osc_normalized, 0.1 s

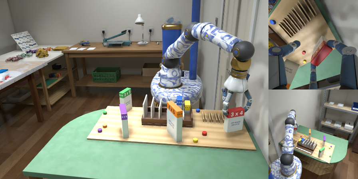R 552 278 137, -10 -4 -99, 91 39 -11, 84, tips 0 -48 146, 44 26 147, -44 26 147. Base. Camera 1473 51 596, -91 -19 -38, -18 98 -5

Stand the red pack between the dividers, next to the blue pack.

[-0.038, -0.116, 0.063, 0.001, 0.003, 0.126, 0.03, 0.000, 0.000, 0.000, -0.002, -0.003, -0.006, 0.006, -0.005, -0.005, 0.000, 0.000, 0.000]
